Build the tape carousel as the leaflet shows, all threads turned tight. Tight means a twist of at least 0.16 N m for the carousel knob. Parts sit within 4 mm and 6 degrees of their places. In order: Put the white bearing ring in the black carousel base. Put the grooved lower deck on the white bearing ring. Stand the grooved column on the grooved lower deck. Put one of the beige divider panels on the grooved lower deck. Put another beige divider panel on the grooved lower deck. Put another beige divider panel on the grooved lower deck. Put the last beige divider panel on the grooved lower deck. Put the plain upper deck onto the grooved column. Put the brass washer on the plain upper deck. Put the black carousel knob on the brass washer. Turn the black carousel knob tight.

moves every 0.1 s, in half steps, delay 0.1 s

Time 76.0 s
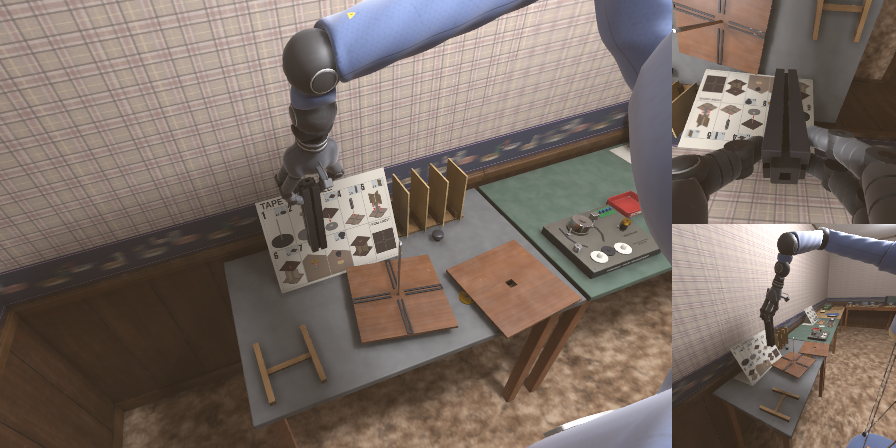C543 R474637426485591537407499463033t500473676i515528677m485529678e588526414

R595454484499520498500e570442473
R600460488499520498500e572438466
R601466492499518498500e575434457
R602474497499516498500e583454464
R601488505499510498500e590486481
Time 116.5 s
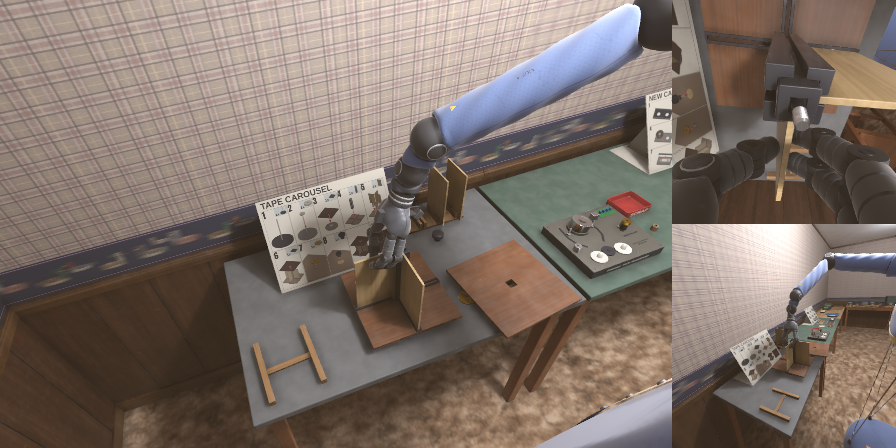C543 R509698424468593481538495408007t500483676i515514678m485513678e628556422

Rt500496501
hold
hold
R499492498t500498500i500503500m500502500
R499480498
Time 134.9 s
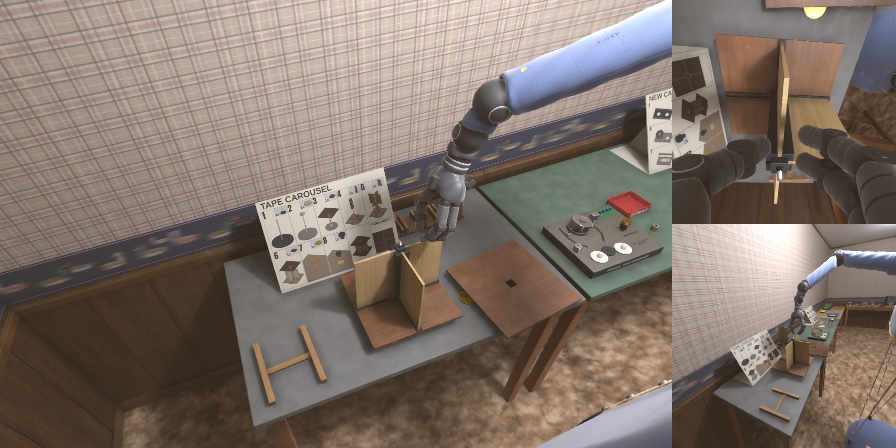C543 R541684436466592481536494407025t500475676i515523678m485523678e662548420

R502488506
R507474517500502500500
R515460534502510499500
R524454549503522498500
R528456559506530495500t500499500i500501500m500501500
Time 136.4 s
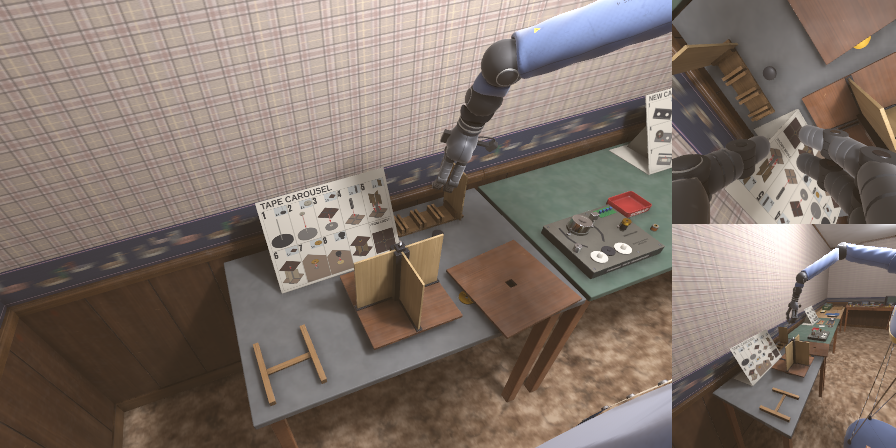C543 R558670473481596522472516405027t500474676i515524678m485524678e664536415

R526500555511536504500
R526502555511536504500
R524504557509536506500e510542513
R526506555506536508500t500499500i500501500m500501500e521556515
R526510553501534512500e526554511
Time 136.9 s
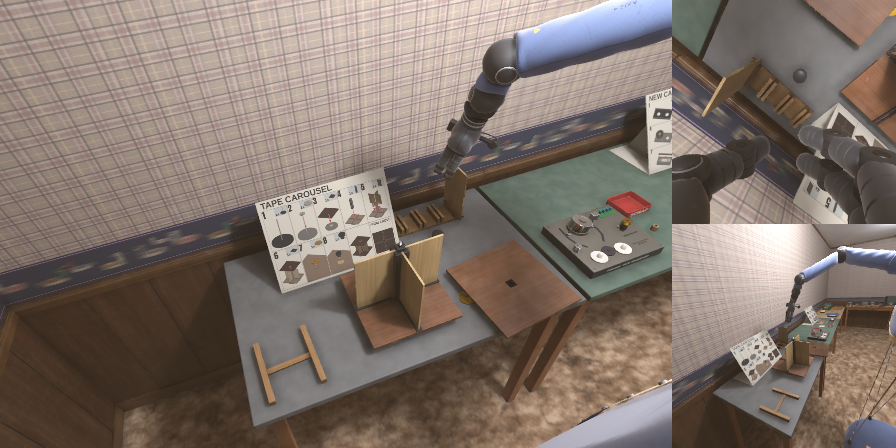C543 R565671489485593534443520420027t500474676i515524678m485524678e667542417

R528510554496532515500
R525510554495532516500
R525512554495532516500
R526514555493532515500
R528520559494534512500
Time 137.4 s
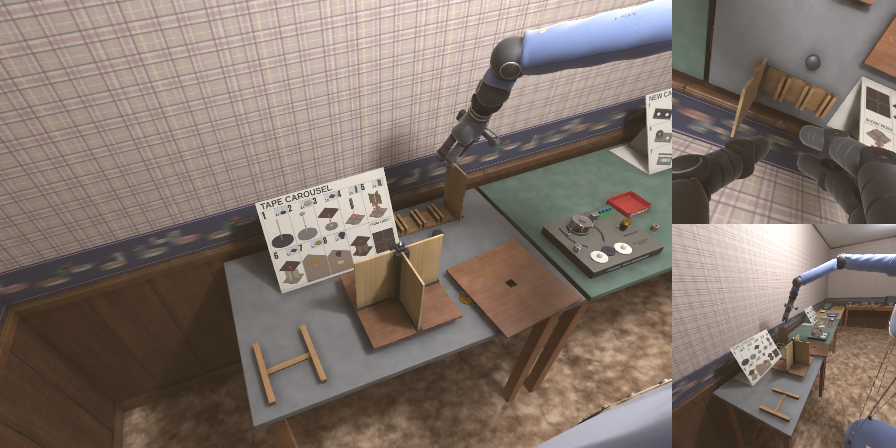C543 R573675504483592534419507441029t500474676i515525678m485525678e673554419

R529526563496534511500e482542513
R530538567498532507500
R530544567500524503500
R527548557500514500500
R521540542502506499500
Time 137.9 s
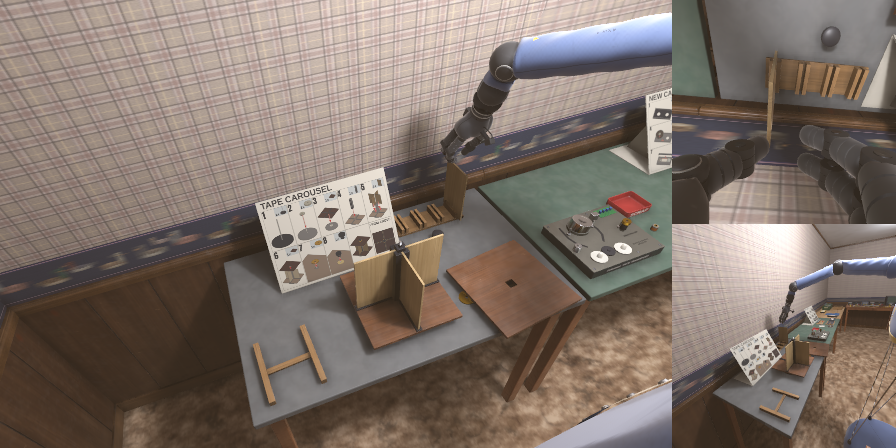C543 R581685522486593534407499464029t500474676i515525678m485525678e669565422

R512526523
R505510506
hold
hold
hold
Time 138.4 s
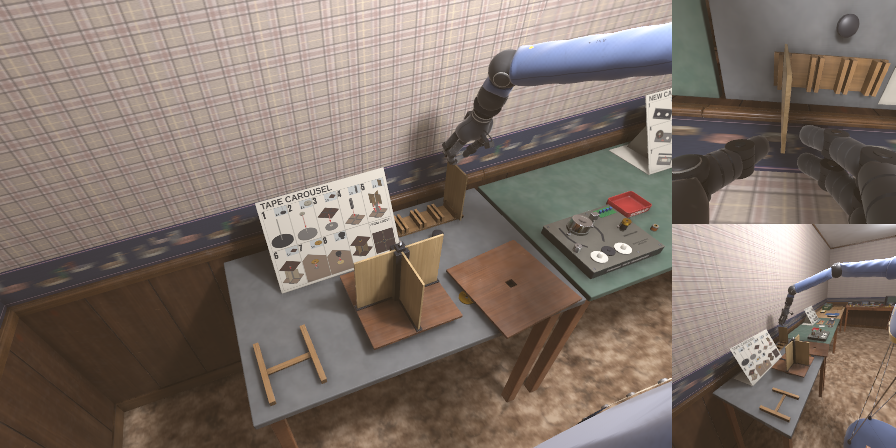C543 R583690527487593535406500466029t500474676i515525678m485525678e666570423

R498512497
R498528497503500500500
R499538496
R499536496
R499534496t500503499i500497499m500497499e488528504
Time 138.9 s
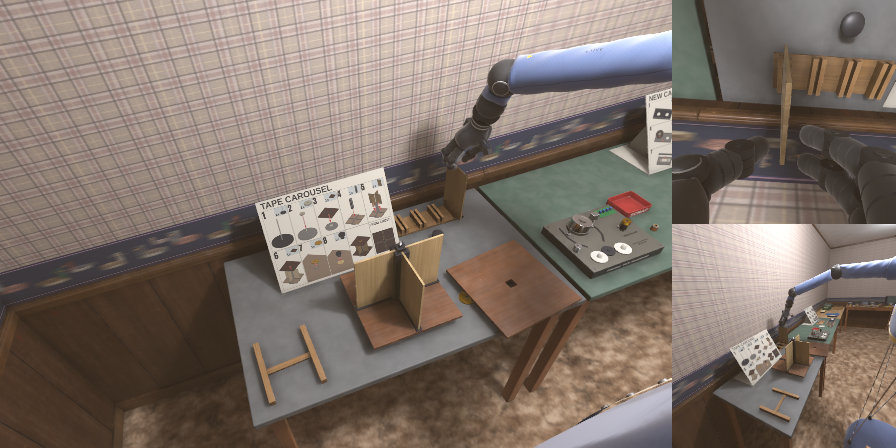C543 R583697527487592536406500466029t500474676i515525678m485525678e666574423

R498528497t500502500i500498500m500498500e484522505
R498526497t500504499i500496499m500496499
R500526497t500510497i500491498m500491498
R500518497t500501500i500498500m500498500
Rt500505499i500495499m500495499
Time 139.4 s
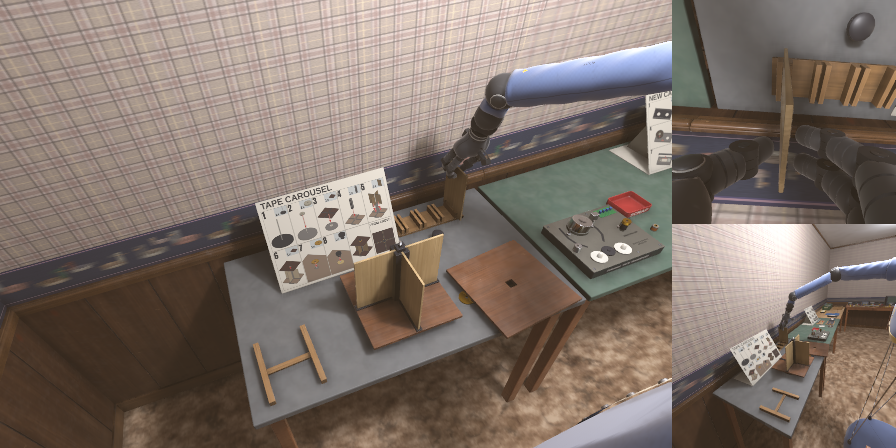C543 R583705527487592536406500466016t500481674i515519677m485519677e665578424

Rt500495502i500505501m500504501
Rt500500502i500498501m500498501
Rt500501502i500498501m500498501
hold
Rt500505500i500495500m500495500
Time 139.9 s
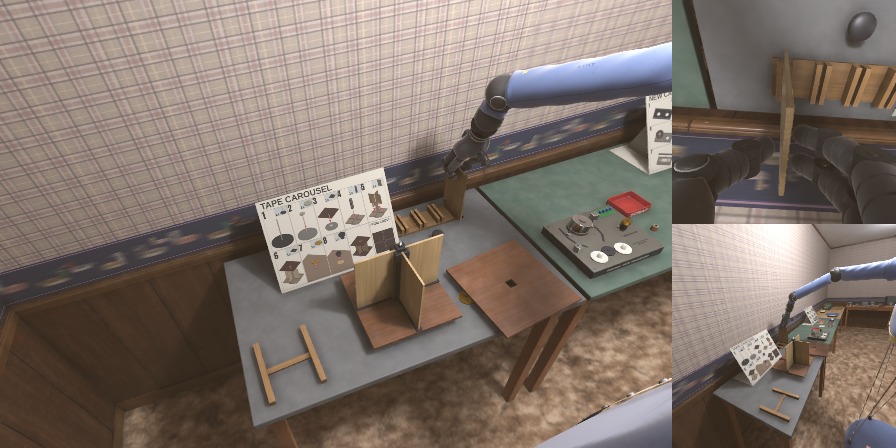C543 R583705527487592536406500466015t500480677i515518678m485517678e665579424

Rt500505500i500495500m500495500
Rt500505500i500495500m500495500
Rt500505500i500495500m500495500
Rt500505500i500495500m500495500
Rt500505498i500497499m500496499
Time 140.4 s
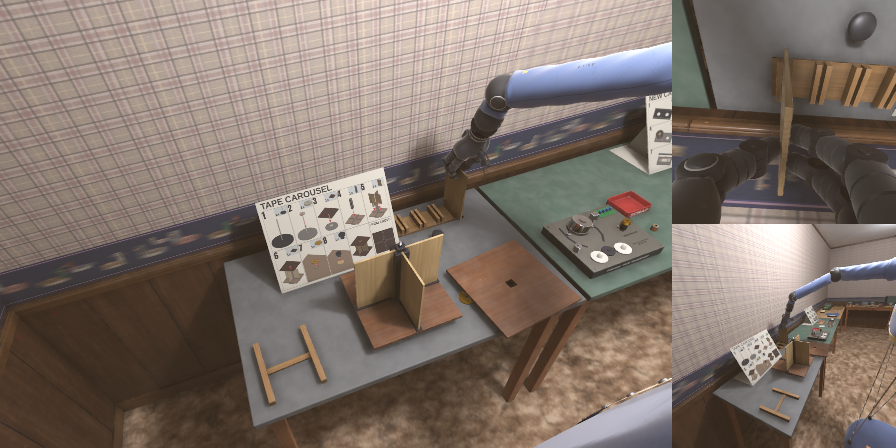C543 R583705527487592536406500465003t500486677i515512678m485512678e665579424

Rt500516492i500488494m500488494
Rt500526485i500480490m500480490
Rt500529483i500478488m500478488
R498492497i500477489m500477489
R498482497
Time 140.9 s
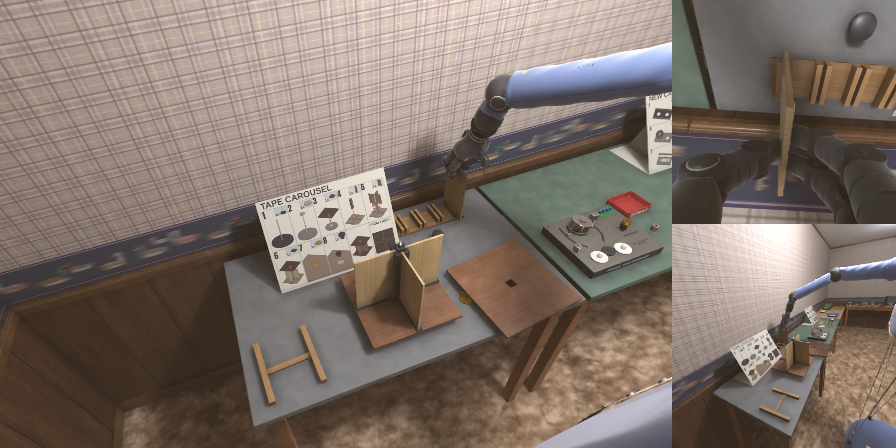C543 R583705527487592536406500465000t500488676i515510677m485510678e665579424

R499470498
R499462498
R499458496
R499454496
R498452497
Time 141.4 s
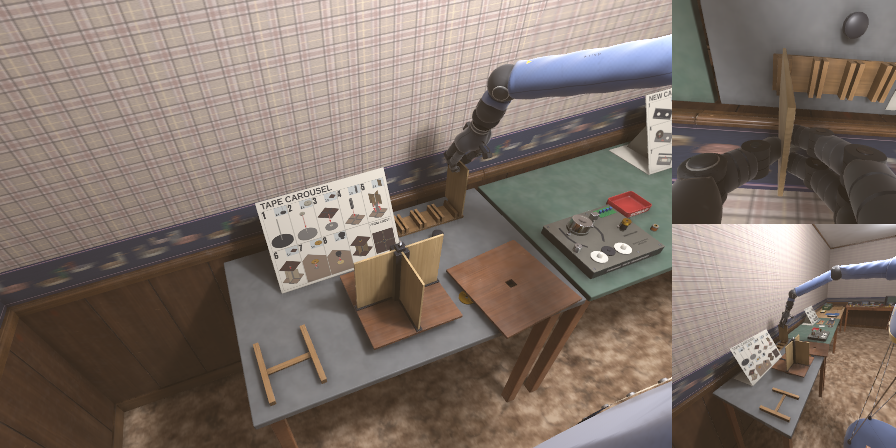C543 R583698527487592536406500466000t500488676i515510678m485510678e666575424

R496466498
R498486497e487496502
hold
hold
hold
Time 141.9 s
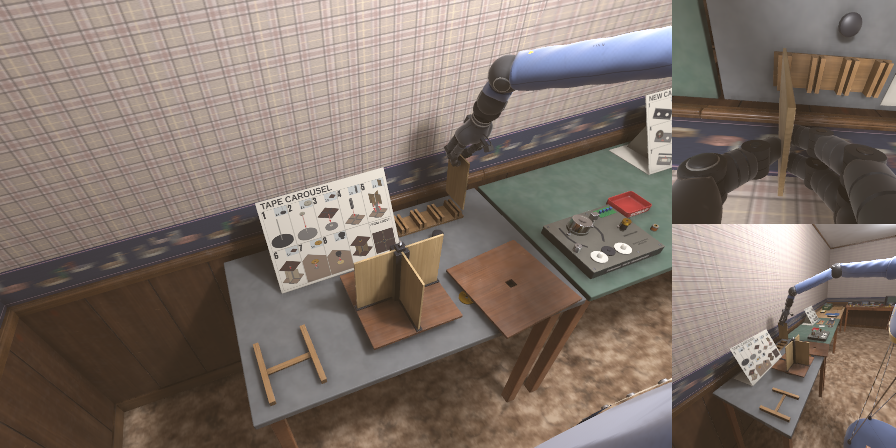C543 R583693527487592536406500465000t500488676i515510678m485510678e666571423

hold
R500494497
R500494497
hold
hold
R500482480
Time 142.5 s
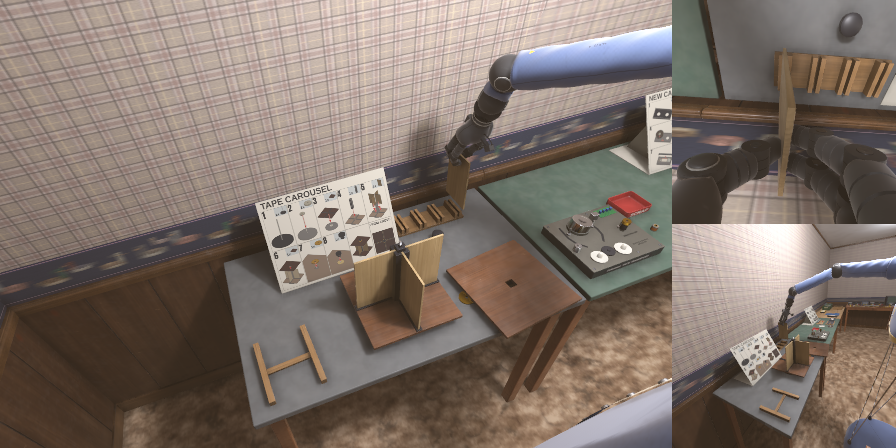C543 R584692527487592536406500466000t500488676i515510678m485510678e667571423

R500468460
R495454439
R486450424
R470448415501500502500e524466489
R456452413e511468492
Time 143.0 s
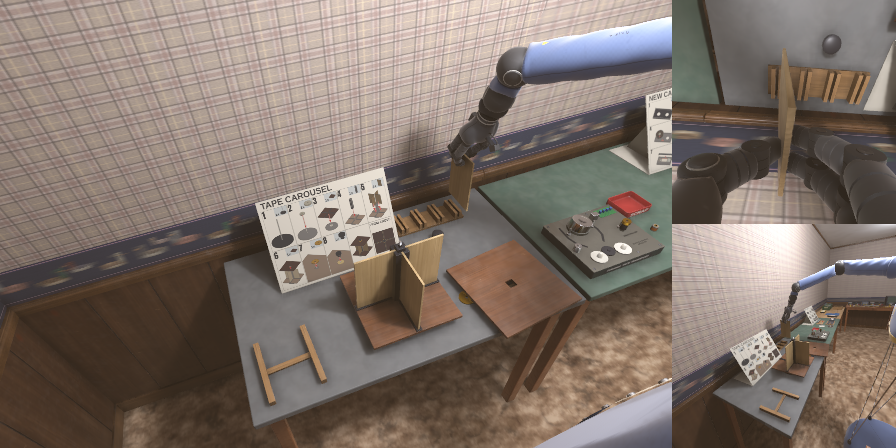C543 R582683513487592537406500466000t500488676i515510678m485510678e675565421

R444460414e499478496
R437468418498498501500e486484501
R429474421e475486503
R423476423500500503500e465488506
R420484425500500503500e459494508
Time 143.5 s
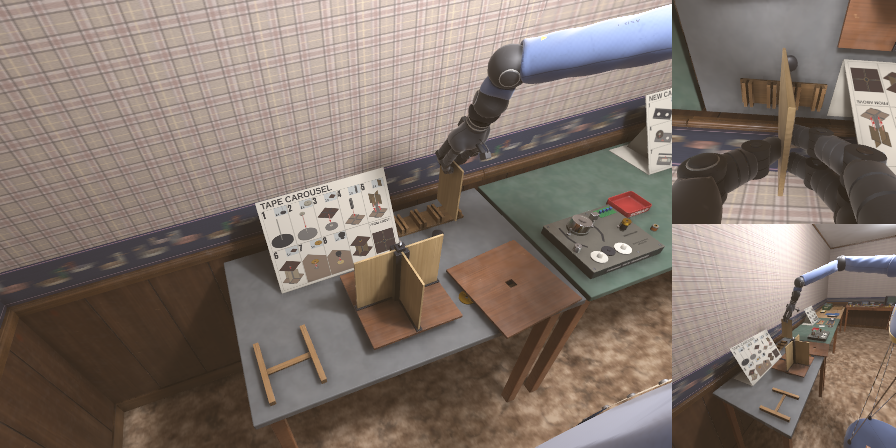C543 R567675492485591537406499465000t500488676i515510678m485510678e674557419

R420488429e454498509
R419492431501498502500e450500510
R416494430e443502510
R414496431e440504510
R414502434498498501500e433510510
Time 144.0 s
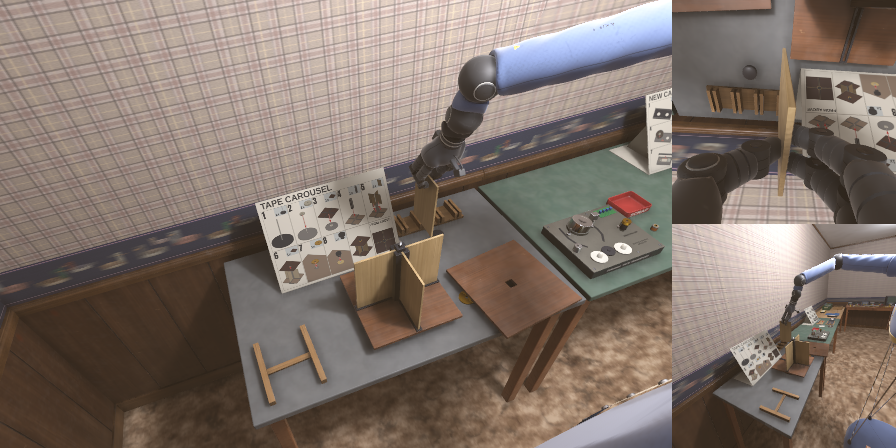C543 R545673473483591538407497464000t500489676i515510678m485510678e662555421

R414506437500498503500e432510508
R414510437e426514507
R418514439e425516506
R423516443e425516503
R437516455501500502500e441514501
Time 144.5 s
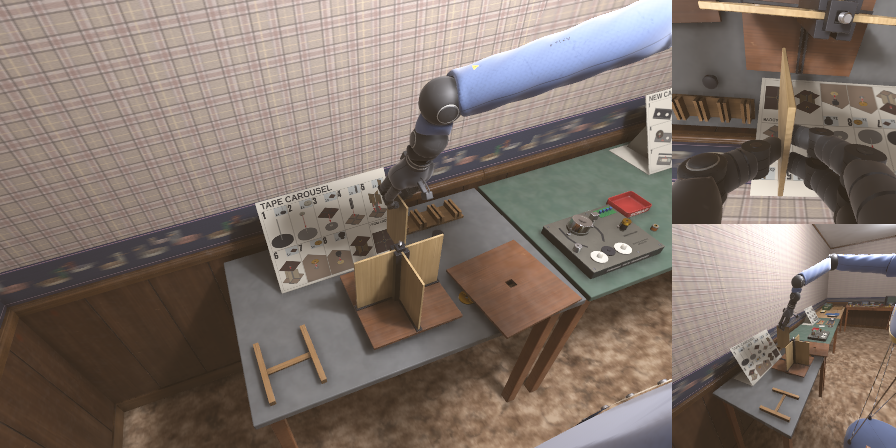C543 R524676457482591538407496464000t500489676i515510678m485510678e642556423

R455514466e457520502
R477506479e478512501
Re493506500
R499496498
hold
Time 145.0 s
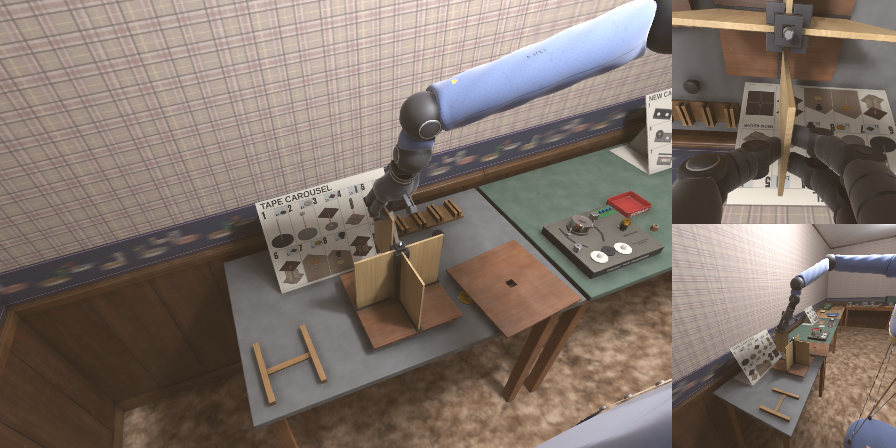C543 R516679451481590538407496464000t500489676i515510678m485510678e632558423

hold
hold
R498498497
R496500498
hold
R498498497
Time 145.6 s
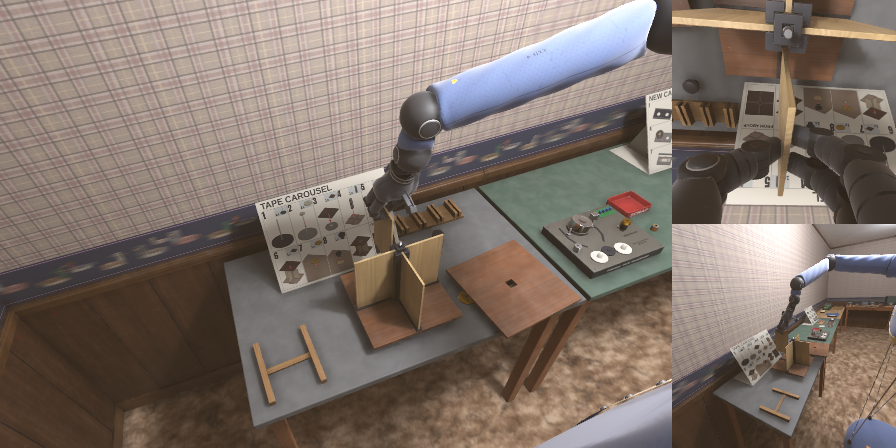C543 R515679452481590538407496464000t500489676i515510678m485510678e632558423

hold
hold
R505504484
R511510472
R511516472
R505518484
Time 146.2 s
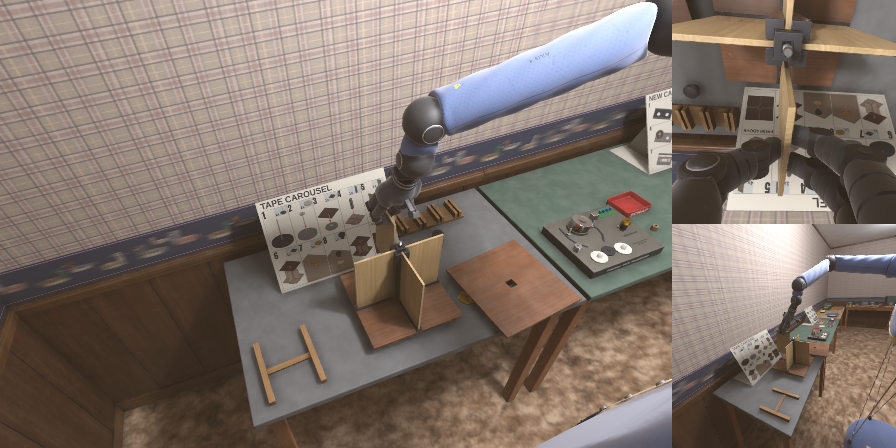C543 R517681448481590538407495464000t500489676i515510678m485510678e633559423

R501520492
R502520496t500527485i500477488m500477488
R502520496
R503522498
R502520496
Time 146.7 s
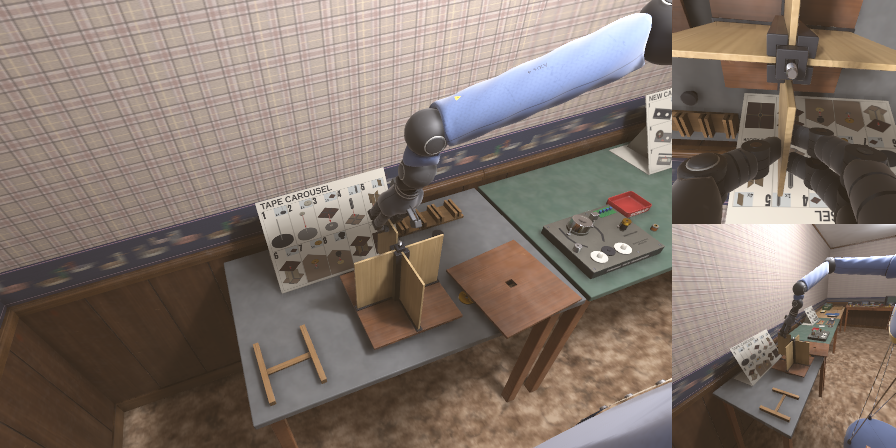C543 R518687447481590538407496464000t500488676i515510677m485510678e633563424

R500518497500498500500
R499520496
R498520494497500500500e494514502
Re496508501
R498500497500500500500
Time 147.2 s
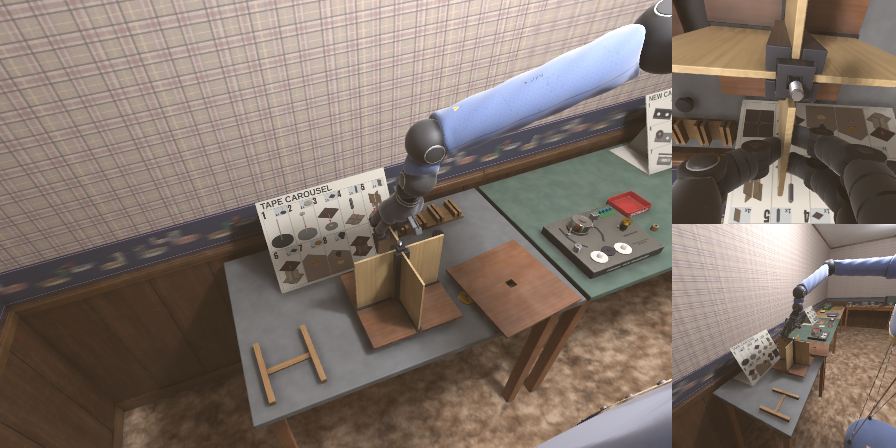C543 R518692446481591537407495463000t500488676i515510677m485510678e633567425

hold
hold
R498504497
R498512497499500498500
R499514496
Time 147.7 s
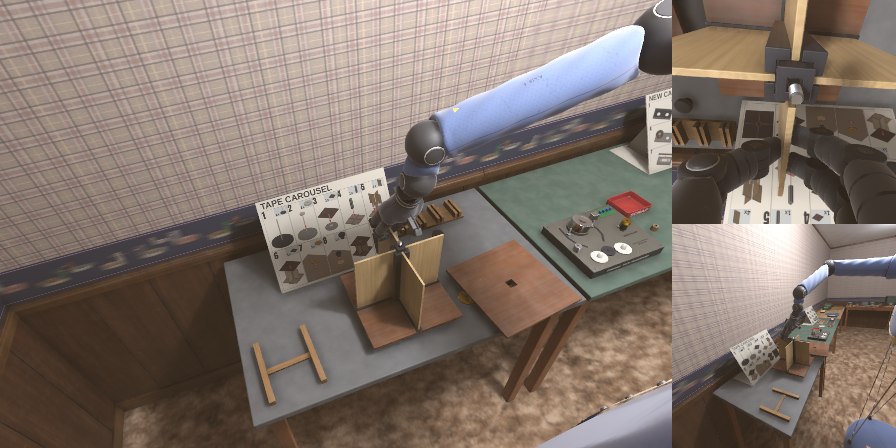C543 R518694446481591537407495463000t500488676i515510677m485510678e633568425

R498512497500500497500
R499506498498500497500
R498502497496500498500
R500500497496500498500
R499502496496500498500
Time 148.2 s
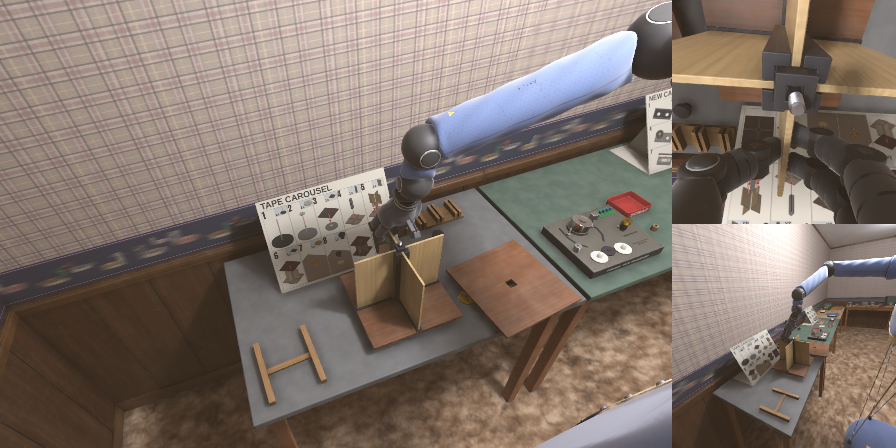C543 R518696446482592535407496463000t500488676i515510677m485510677e631570425

R499506496
R500508497
R499508498
hold
hold
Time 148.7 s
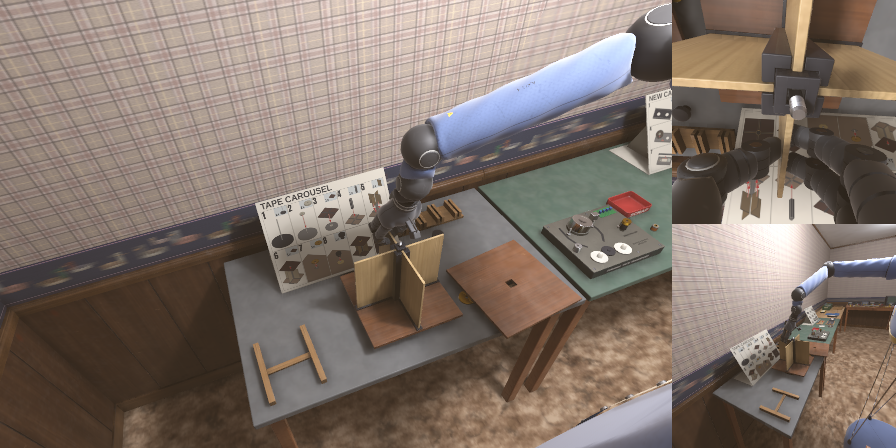C543 R518697446483593534407496463000t500488676i515510677m485510677e631571425

hold
Rt500514494i500488495m500488495
Rt500499500i500499500m500499500
Rt500498500i500501500m500501500
Rt500498500i500503500m500503500
Rt500498500i500504500m500504500
Rt500493500i500508500m500508500
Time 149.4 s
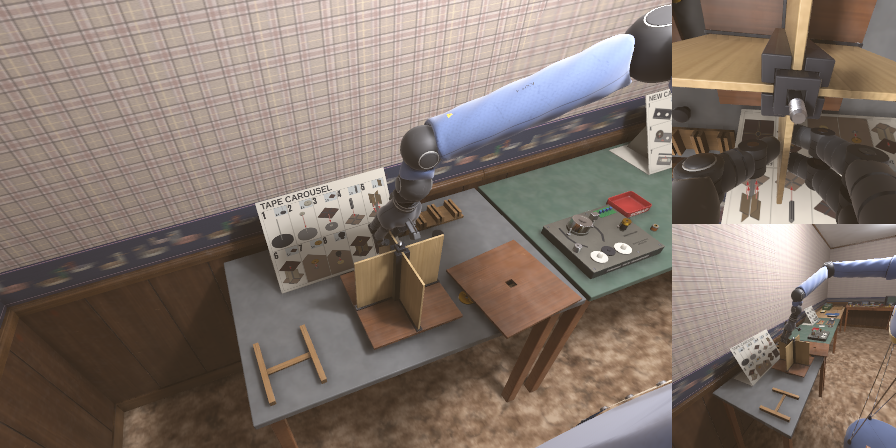C543 R519698446483593533407496463005t500485676i515513678m485512678e631571425

Rt500493500m500507500
hold
hold
hold
R499492498t500497500i500503500m500503500
R498480497
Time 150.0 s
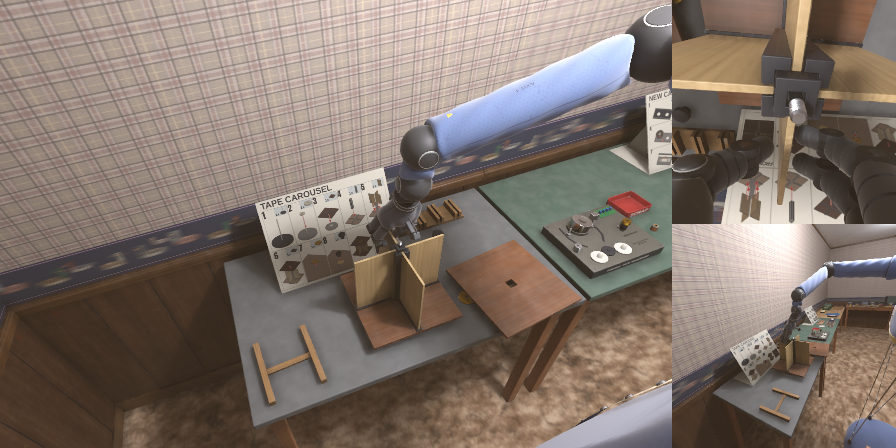C543 R519698446483593533407496463019t500478676i515520678m485520678e631571425

R499466496i500503500m500503500e503476498
R499454496
R498448497
R498448497
R497458500
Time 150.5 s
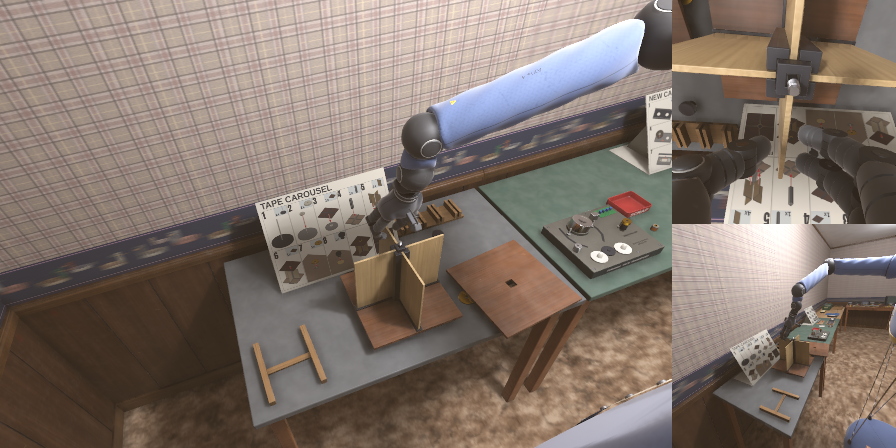C543 R519689446483593534407496463025t500475676i515523678m485523678e632565424

hold
hold
hold
R498498497
R499504496500500497500
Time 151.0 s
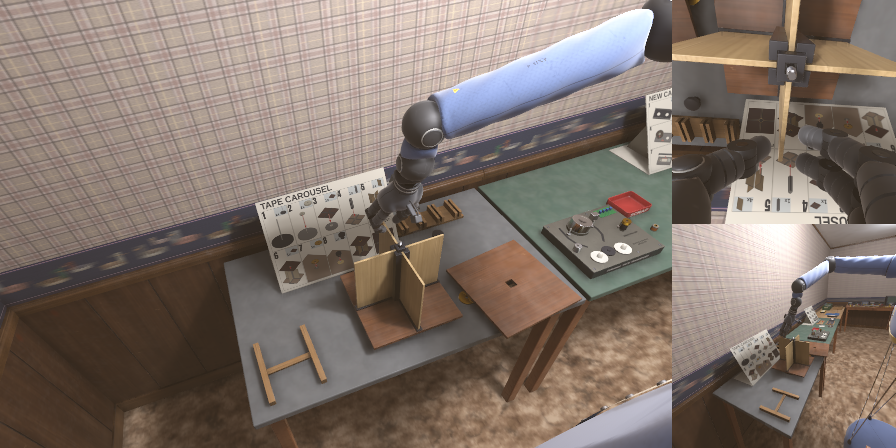C543 R519684446483593533407496463025t500475676i515523678m485523678e633562424

R498518494498504494500
R498530494498504494500
R496536495499502496500e476520501
R499534498500502497500t500502500i500499500m500499500
R499532498t500505499i500496499m500497500
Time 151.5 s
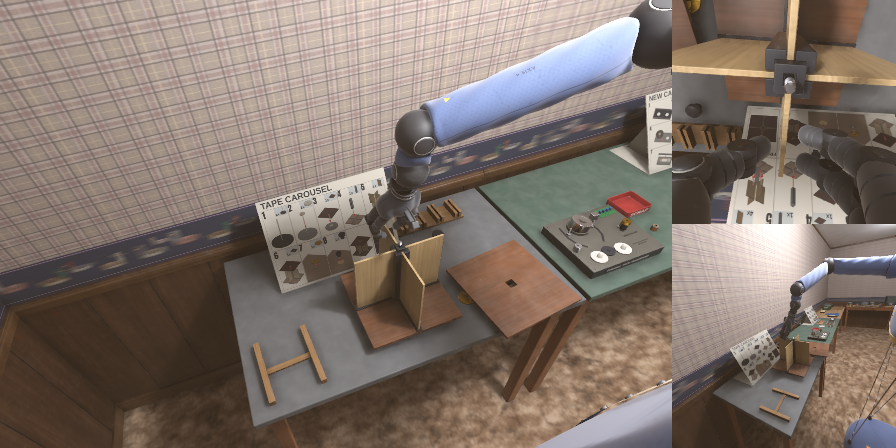C543 R519690445487594533406499465025t500475676i515523678m485523678e628565424

R500524497t500501500i500499500m500499500
R499512496t500499500
hold
hold
Rt500504500i500495500m500496500
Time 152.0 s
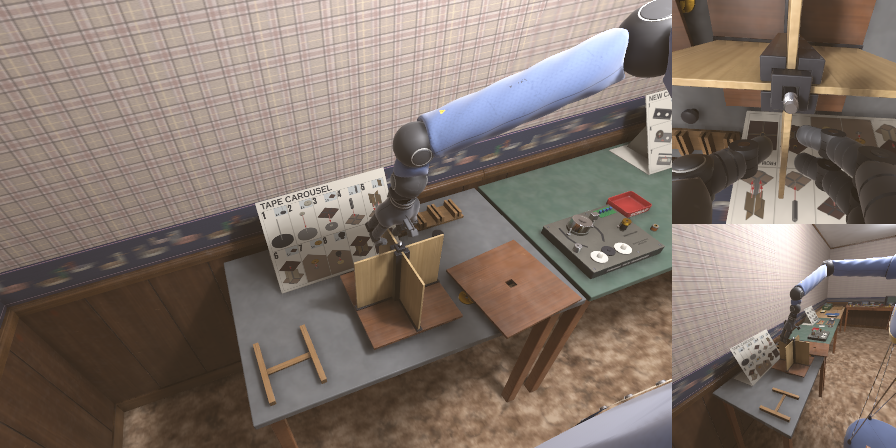C543 R519696445488594533406500466023t500477676i515522678m485522678e627568424

hold
Rt500504500
Rt500504500i500495500m500496500
Rt500504500i500495500m500496500
Rt500504500m500496500
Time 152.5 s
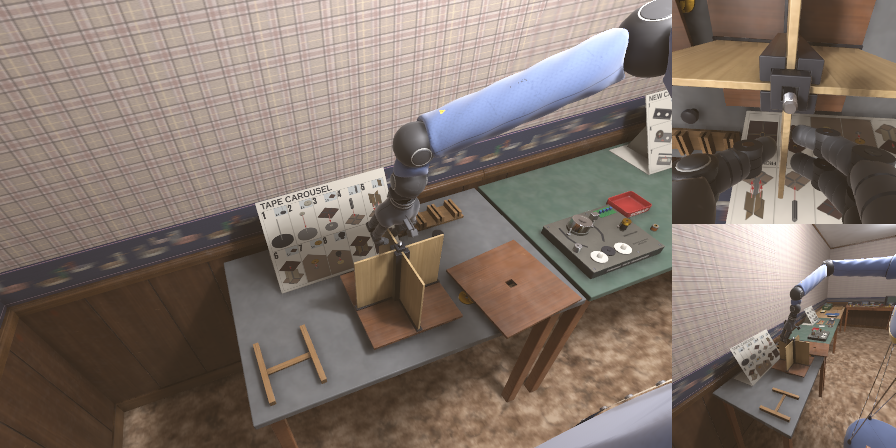C543 R519696445488594533406500466012t500482676i515516678m485517678e627568424

Rt500504500i500495500m500496500
Rt500504500i500495500m500496500
Rt500504500i500495500m500496500
Rt500499500i500500499m500496500
R499498498t500501500i500498499m500499500
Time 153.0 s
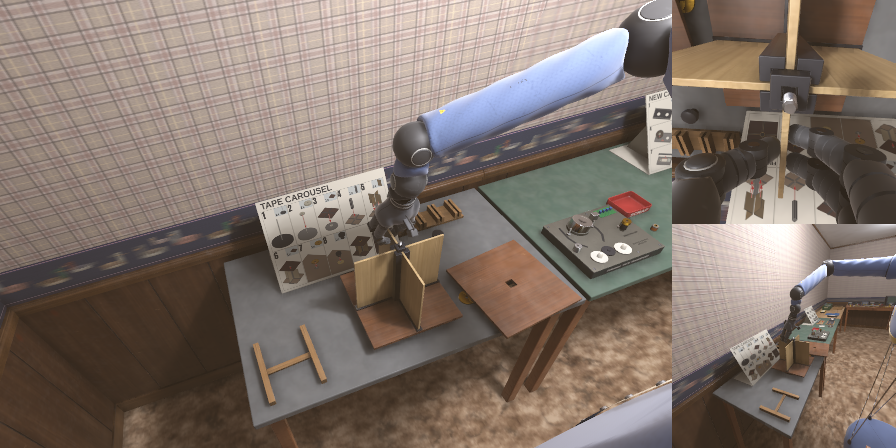C543 R519696445488594533406500466003t500486677i515511679m485512678e627568424

Rt500512495i500490496m500492497
Rt500524488i500482492m500485492
Rt500530483i500476488m500479489
hold
Rm500479490
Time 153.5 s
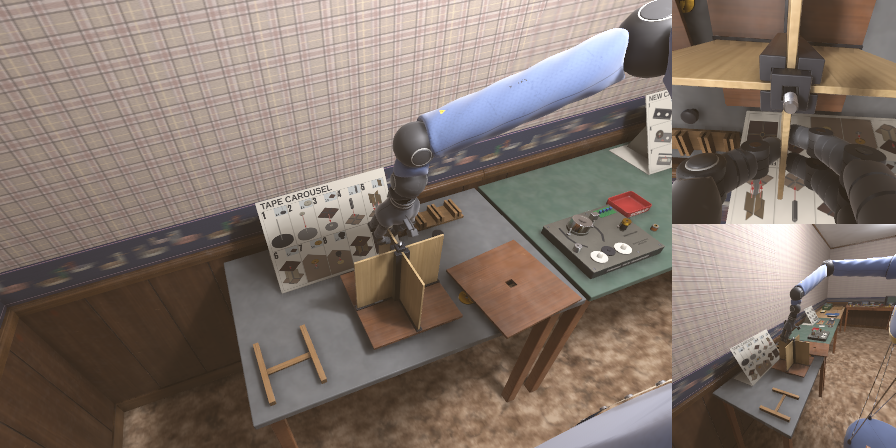C543 R519696446488594533406499466000t500488676i515510678m485510677e627568424

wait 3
R499494498
R499494498498500501500
R499494498496498501500
R499494498496498501500
R497494500496500501500
hold
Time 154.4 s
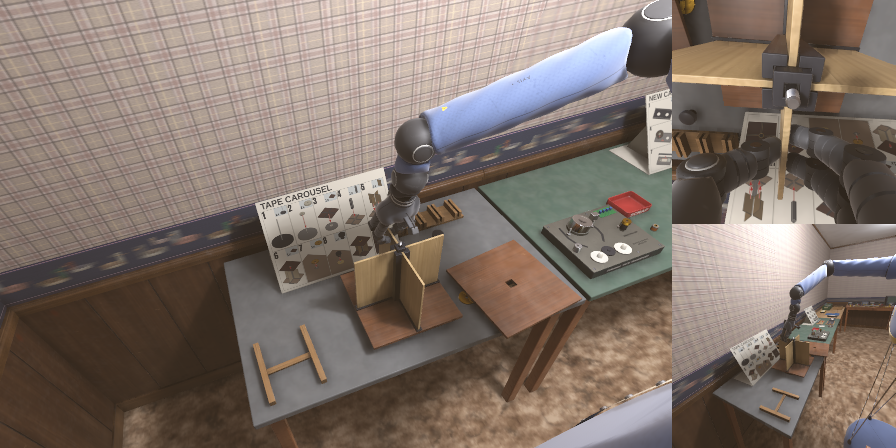C543 R519695446487594530406498465000t500488676i515510678m485510677e628568424

R498498497496500498500
R498496497496500498500
hold
hold
R499498498
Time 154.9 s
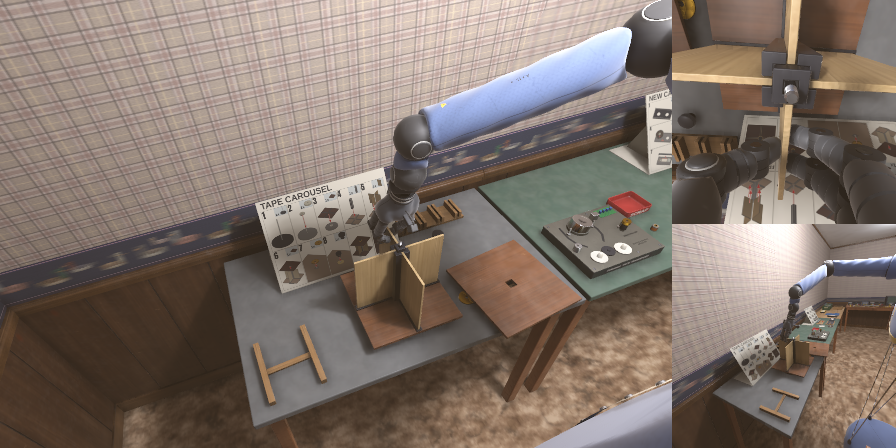C543 R519695446487595527406497466000t500488676i515510678m485510677e628568424

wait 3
R498502497
R498506497498500501500
R499510496
R499508496
R499504496
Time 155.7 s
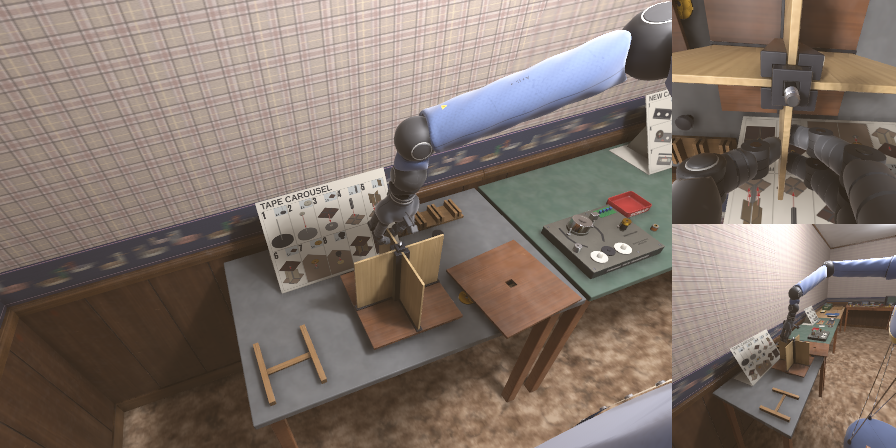C543 R519697446487595527406497466000t500488676i515510678m485510677e629570425

hold
hold
Rt500514493i500488495m500489495
R499502498499500498500t500501500i500499500m500499500
Rt500499500i500501500m500501500
Rt500498500i500503500m500503500
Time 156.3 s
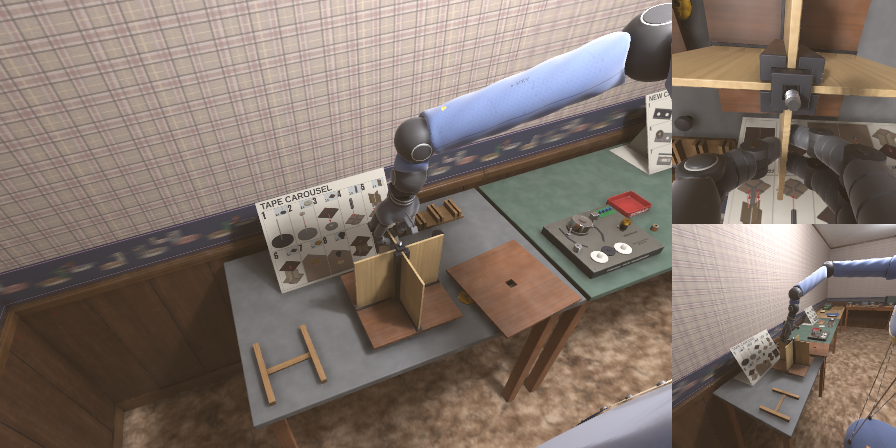C543 R519697446487596527406497465002t500487676i515511678m485511677e629570425

Rt500497500i500504500m500504500
Rt500493500i500508500m500507500
Rt500492500i500508500m500507500
Rt500495500i500505500
hold
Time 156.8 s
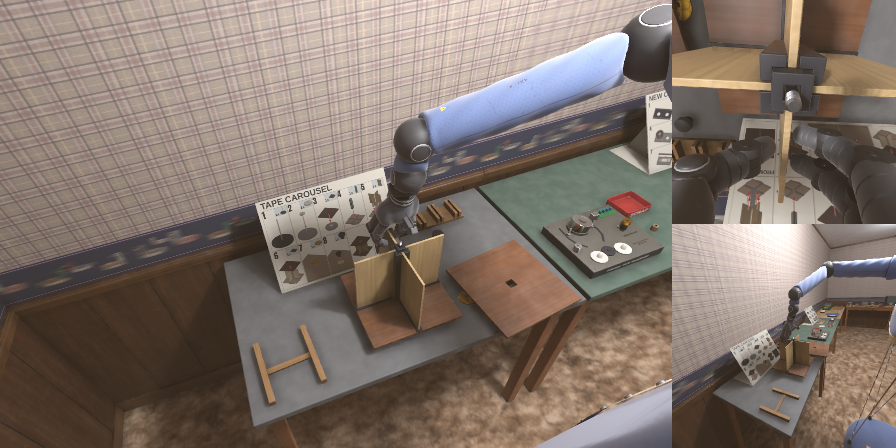C543 R519698446487596526406497466017t500479676i515519678m485519677e629571425

hold
R498490497t500497500i500503500m500503500
R498480497
R498466497i500503500
R499454498e503474498
R499446498e505468496
